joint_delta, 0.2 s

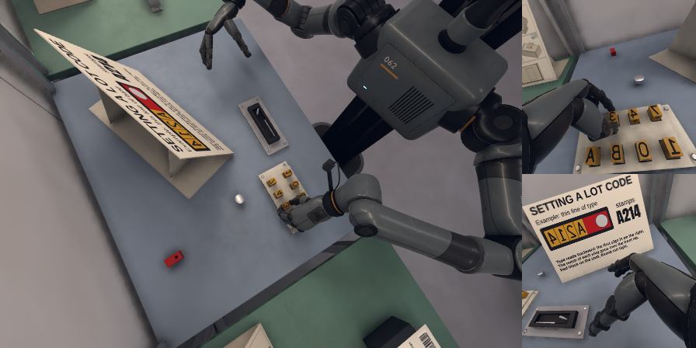R joints -19 37 56 118 -95 91 -148, 374 -411 118, 22 70 -68, 88 -44 -16, 96, tips 17 -13 122, 29 106 123, 6 107 125, -18 107 121. L joints 66 62 -60 112 -118 61 -102, 531 18 35, -4 -37 -93, -100 -2 5, 8, tips 17 -30 123, 25 -64 125, 6 -44 75, -13 -40 66. Torso joints 552. Base. Camera 713 -14 715, -27 -13 -95, -72 69 11

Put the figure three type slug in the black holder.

Rt500500500 L503502503501505504499492t502485495i499515495m500500497r500500497
